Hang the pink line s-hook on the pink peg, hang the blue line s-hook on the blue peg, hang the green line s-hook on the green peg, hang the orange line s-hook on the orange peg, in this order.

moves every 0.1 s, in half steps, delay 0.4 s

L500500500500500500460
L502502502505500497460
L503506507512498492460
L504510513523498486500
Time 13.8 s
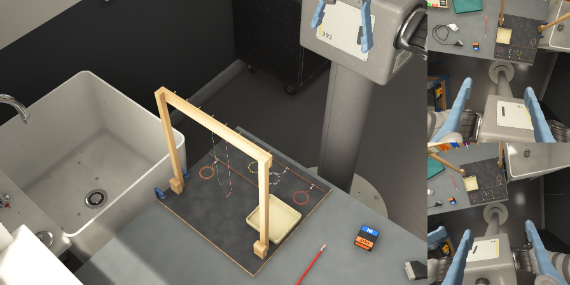C551 R516683523500600500427500569124e484654591 L559695481500600500427500569124e625664441

L505514519532496481460
L504516523539496476460
L504514525541496473460
L504512525544498471460
L504508525544498471473
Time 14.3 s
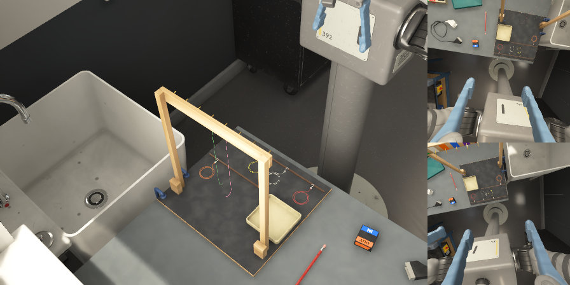C551 R516683523500600500427500569124e484654591 L560696482504600507427498568086e623667440

L504506525544498471500
L504502523544498471500
L504502523544498469500
L503500521544500469500
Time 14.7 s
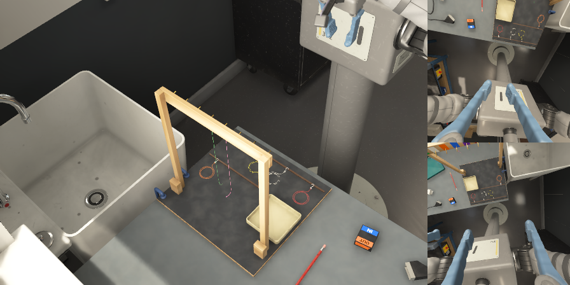C551 R516683523500600500427500569124e484654591 L561698486518594529425494566019e618673436

L503500521544500469500
L501500520544502469500
L501502520544502469500
L501502520542504469500e472558483
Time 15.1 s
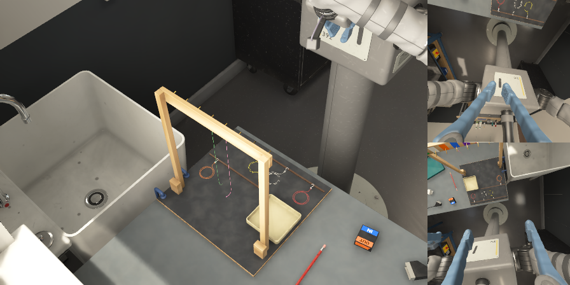C551 R516683523500600500427500569124e484654591 L561699489530583547423492564015e613679432

L503502521542504467500e474556485
L503502519540506466500e476554488
L501502516540506466500e476558488
L502502514540508466500e475558490
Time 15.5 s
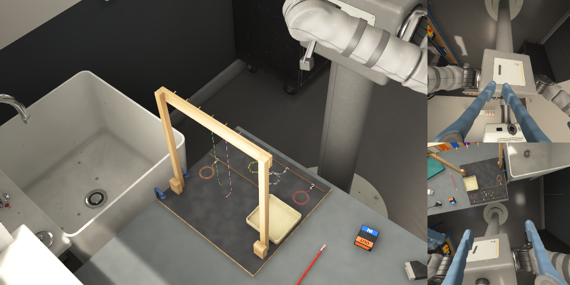C551 R516683523500600500427500569124e484654591 L561699492545560566422490562015e607691428

L500500514540508466500e477558490
L500500512541508464500e479556492
L496500510539508464500
L494500509539508464500
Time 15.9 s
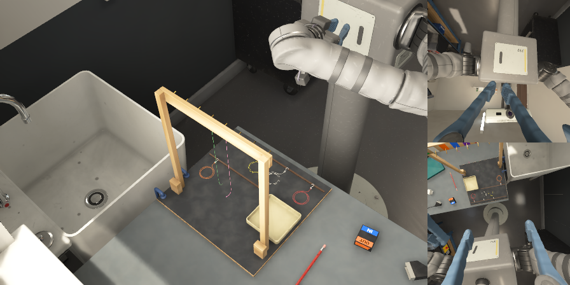C551 R516683522500600500427500569124e484654591 L562699495556535575422491562015e603700426

L493498507539508464500
L491498503539506464500e484552497
L488498500539506464500e486548498
L485500495539506464500e488548500
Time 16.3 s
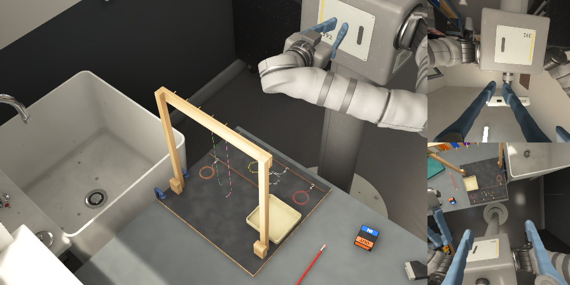C551 R516683523500600500427500569124e484654591 L562699497563508577423492564015e600708425

L479500492539504464500e486550502
L475500490539504464500e486550502
L470502487539504464500e487550504
L467504482539504464500e487550504
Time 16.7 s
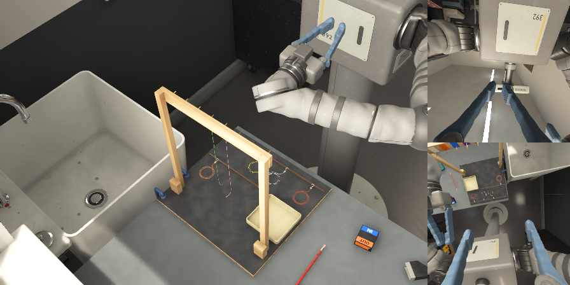C551 R516683523500600500427500569124e484654591 L560699498565479573424493565015e597716425

L470504483531502471500
hold
hold
L496500499503500496500
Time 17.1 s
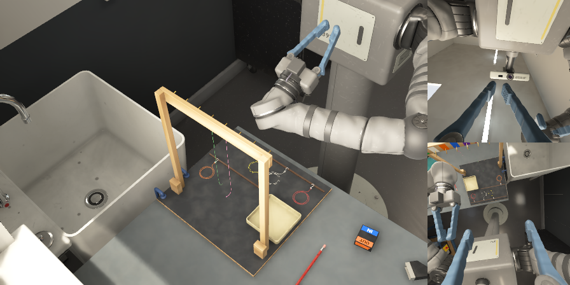C551 R516683523500600500427500569124e484654591 L557699497561455566425494566015e595722425

hold
L500500500
hold
L493500495507500493500
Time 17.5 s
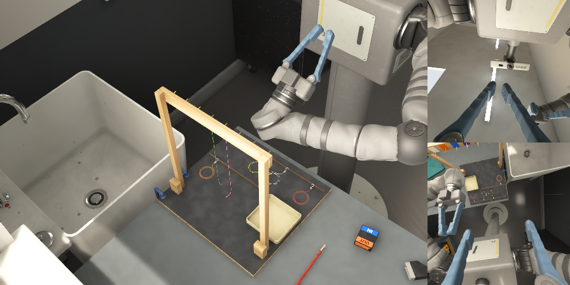C551 R516683523500600500427500569124e484654591 L553700494555440558425495566015e594728425

L480504486519502483500
L467508478529502472500
L458510473536502468500e494564509
L453512468539502464500
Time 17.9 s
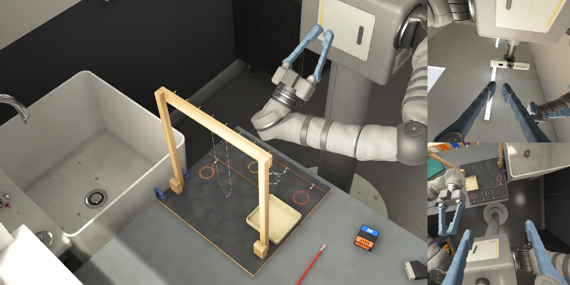C551 R516683523500600500427500569124e484654591 L553700494554439558425495566015e594728425

L451516467539502464500
L449518465539502464500
L449518465539504464500
L449518465541504464500e490536512
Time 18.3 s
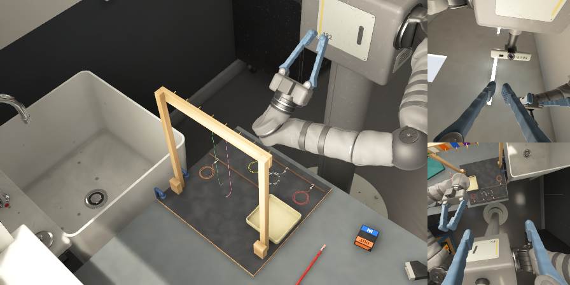C551 R516683523500600500427500569124e484654591 L548701491546425547425496566015e593733426

L449518465541504464500e488532512
L449520465540504466500e492538513
L450520463540504466500e496546513
L451522465542506467500e495544515
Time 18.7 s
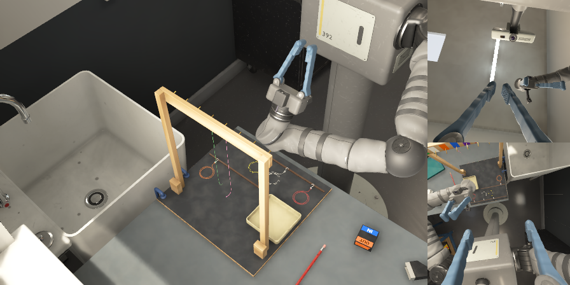C551 R516683523500600500427500569124e484654591 L540703486530409529425497566015e592742428

L449522465542506467500
L449524465542508467500
L447524465542508467500
L447526465542508467500
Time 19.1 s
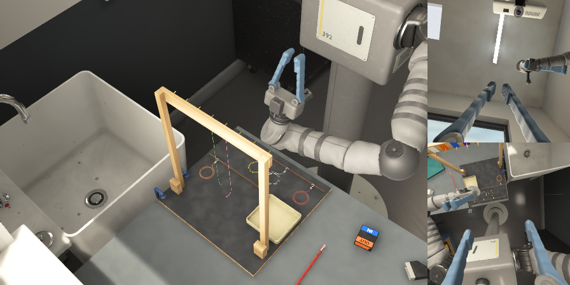C551 R516683523500600500427500569124e484654591 L532706480513401508426496567015e591748430

L445526464542506467500
L444528462542506469500e492520513
L442528460542506469500
L442530460542506469500
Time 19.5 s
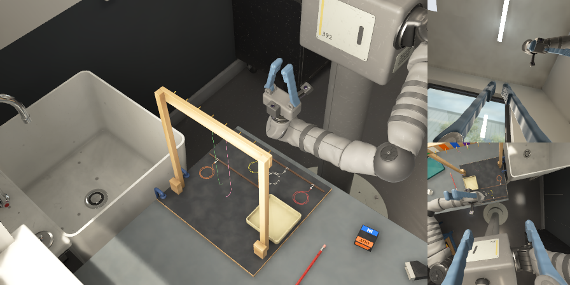C551 R516683522500600500427500569124e484654591 L524710475495401485428493569015e590753432

L442530460542506469500
L442532458544504469500e488506508
L442534458544504469500e488504508
L442536458544504469500
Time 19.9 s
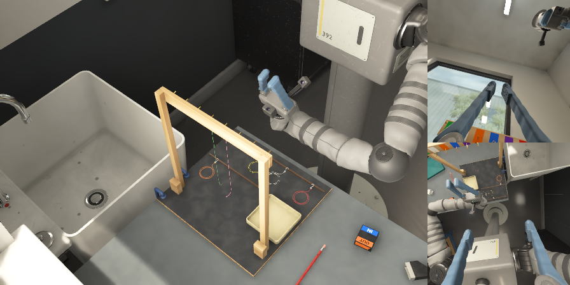C551 R516683523500600500427500569124e484654591 L514714468476411461429489569015e587756434

L444538460544506469500
L449536465542506471500
L454536472537506472500
L463532479532504477500e491494503
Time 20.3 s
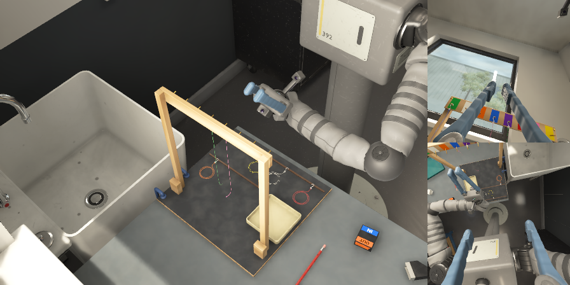C551 R516683523500600500427500569124e484654591 L506719462463425445428486568015e586757436

L472526485525504482500e495506505
L483518491516502489500e499512504
L491510494509502493500e502508502
hold
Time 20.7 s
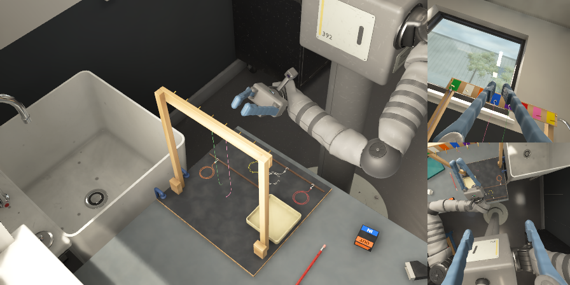C551 R516683523500600500427500569124e484654591 L498725457451445432428482567015e583755436

hold
L500500500
hold
hold
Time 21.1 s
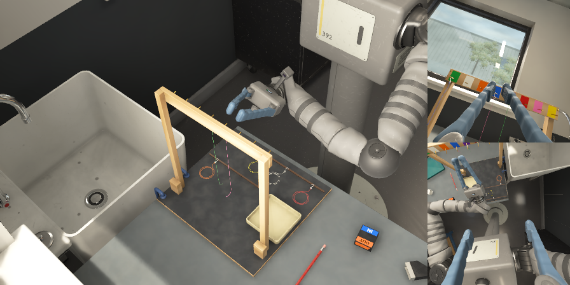C551 R516683523500600500427500569124e484654591 L495727455447455428427481566015e583755437

L497502495
L490504488500498500500
L485508481500496500500
L482510477500494500500
L482510477
L480508474
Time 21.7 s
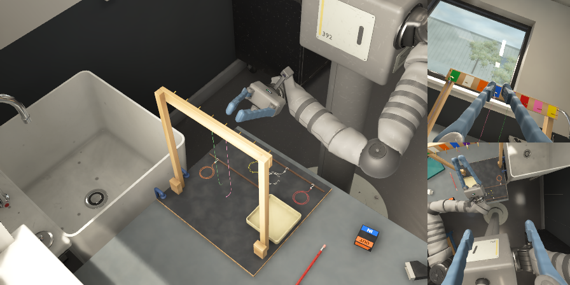C551 R516683523500600500427500569124e484654591 L495728455446455428428481566015e583756437

L480506476e495476493
L481504479
L487502484
L490502488
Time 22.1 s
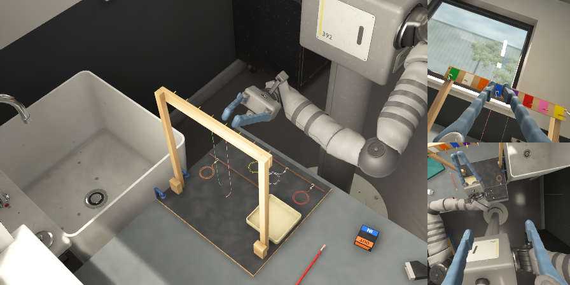C551 R516683523500600500427500569124e484654591 L492729451448455427426481564015e582755437

hold
hold
hold
L500500498500500500494
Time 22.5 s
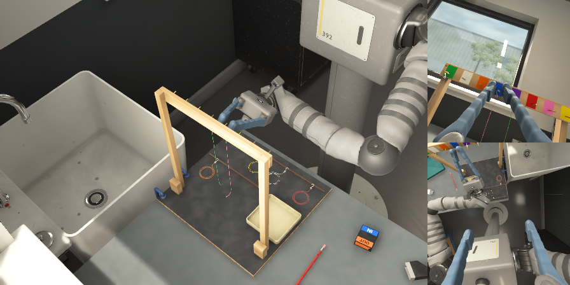C551 R516683523500600500427500569124e484654591 L489730448449455427426481564015e581751436

hold
L500500500
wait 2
L500500500500500500497
hold
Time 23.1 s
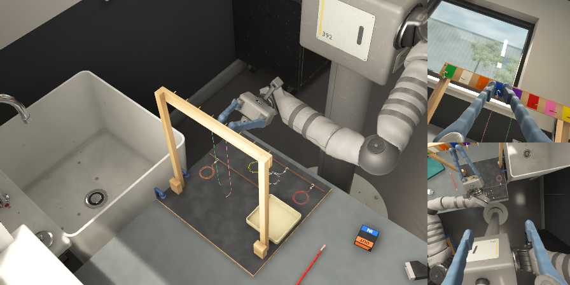C551 R516683523500600500427500569124e484654591 L489730447448455427426481564015e581751436

hold
hold
hold
hold
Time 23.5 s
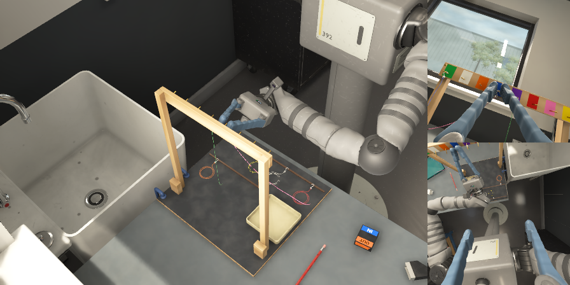C551 R516683523500600500427500569124e484654591 L489730447448455427426481564007e581751436

hold
hold
hold
hold
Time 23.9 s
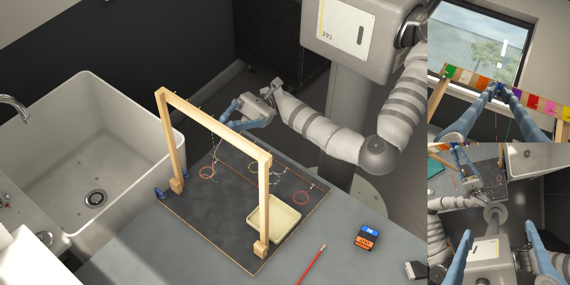C551 R516683523500600500427500569124e484654591 L489730447448455427426481564007e581751436

hold
hold
hold
hold
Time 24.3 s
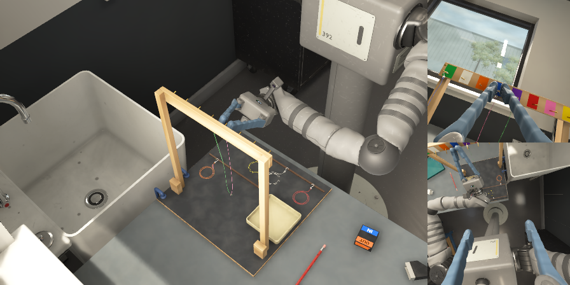C551 R516683523500600500427500569124e484654591 L489730447448455427426481564007e581751436

hold
hold
hold
hold
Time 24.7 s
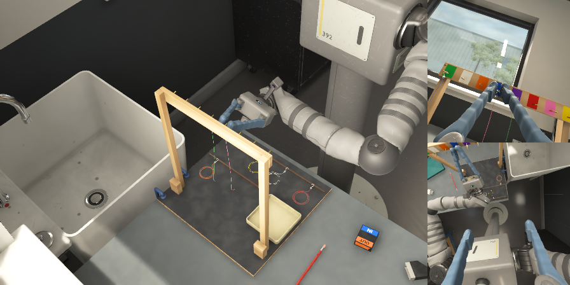C551 R516683523500600500427500569124e484654591 L489730447448455427426481564007e581751436

hold
hold
hold
hold
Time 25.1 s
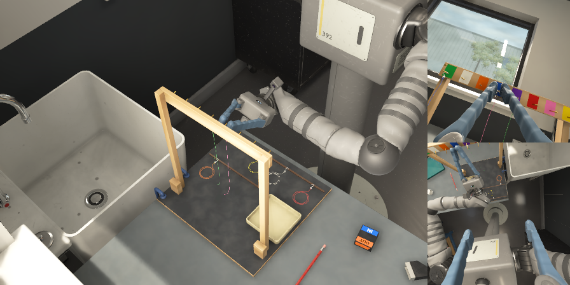C551 R516683523500600500427500569124e484654591 L489730447448455427426481564007e581751436

hold
hold
hold
hold
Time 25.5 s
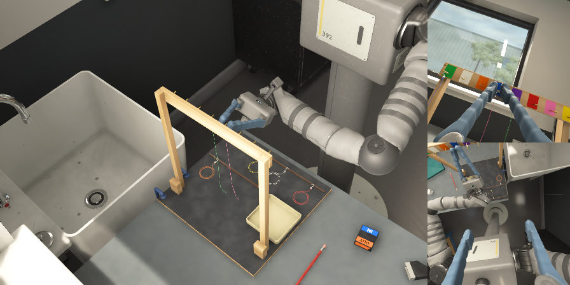C551 R516683523500600500427500569124e484654591 L489730447448455427426481564007e581751436

hold
hold
hold
hold
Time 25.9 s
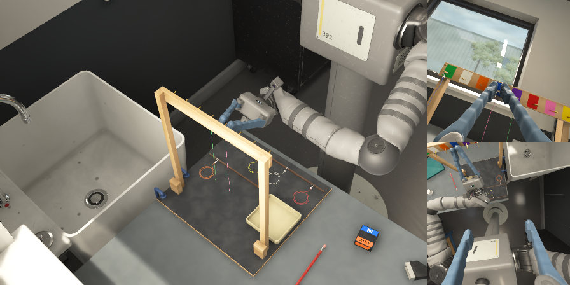C551 R516683523500600500427500569124e484654591 L489730447448455427426481564007e581751436

hold
L500498502
L501498504
L505498507
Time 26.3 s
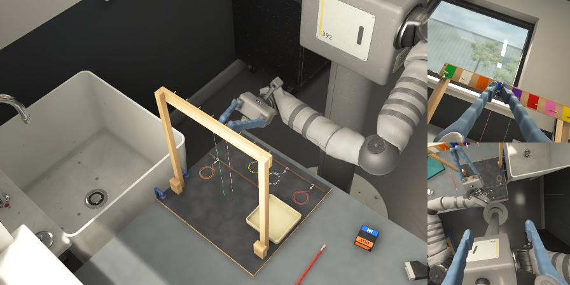C551 R516683523500600500427500569124e484654591 L489730447448455427426481564007e581751436

L510498512
L515496517
L517496519
L518494523
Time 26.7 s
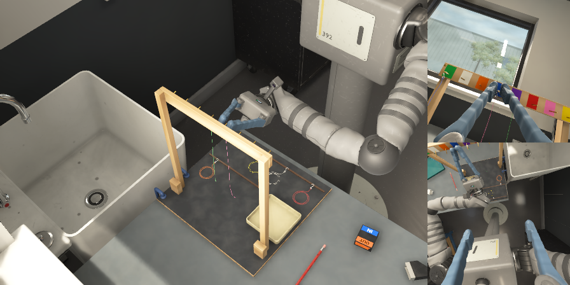C551 R516683523500600500427500569124e484654591 L489730448448455427426481564007e581751436

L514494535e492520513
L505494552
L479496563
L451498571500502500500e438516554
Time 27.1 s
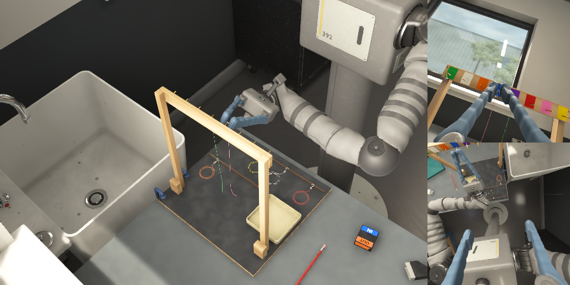C551 R516683523500600500427500569124e484654591 L491729450448456427426481564007e582753437

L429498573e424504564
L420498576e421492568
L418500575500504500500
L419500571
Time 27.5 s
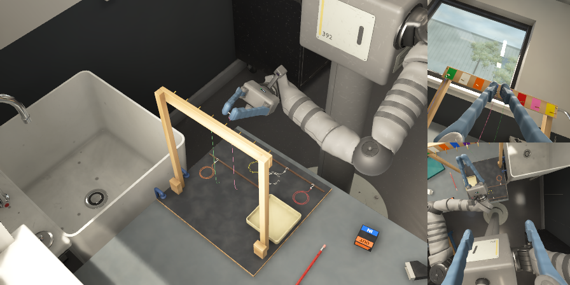C551 R516683523500600500427500569124e484654591 L490728459448456427426481564007e577758442

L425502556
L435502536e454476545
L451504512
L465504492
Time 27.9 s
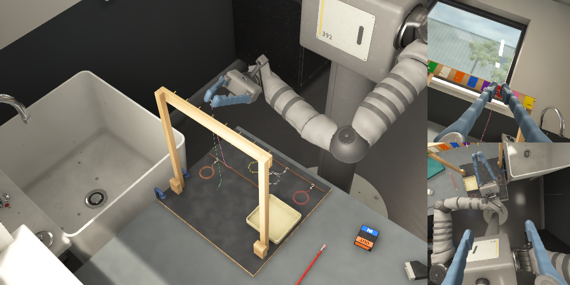C551 R516683523500600500427500569124e484654591 L477728471448455427427481565007e564757454

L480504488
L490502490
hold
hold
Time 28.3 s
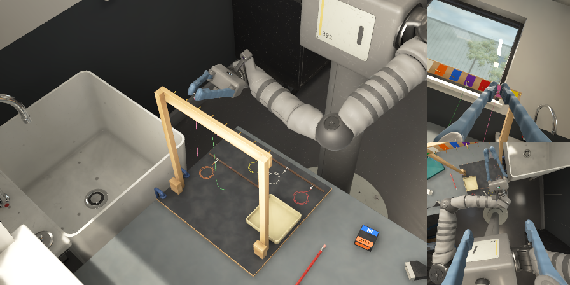C551 R516683523500600500427500569124e484654591 L469729475447455428427481565007e559755459

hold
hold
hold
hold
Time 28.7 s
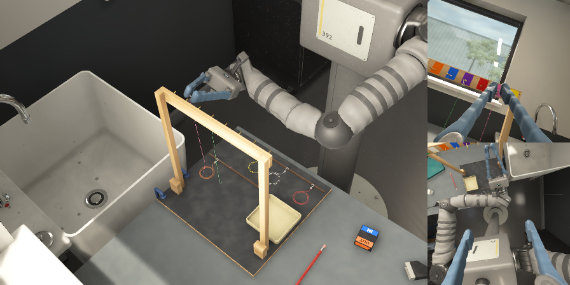C551 R516683523500600500427500569124e484654591 L467729474447455428427481566007e558753459

hold
hold
hold
hold
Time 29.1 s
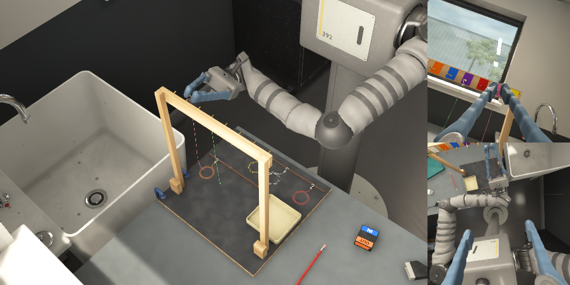C551 R516683523500600500427500569124e484654591 L467729474447455428427481566007e558753459

hold
hold
hold
hold
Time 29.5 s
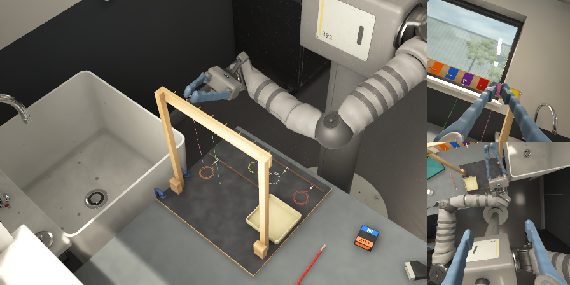C551 R516683523500600500427500569124e484654591 L467729474447455428427481566007e558753459

hold
hold
hold
hold
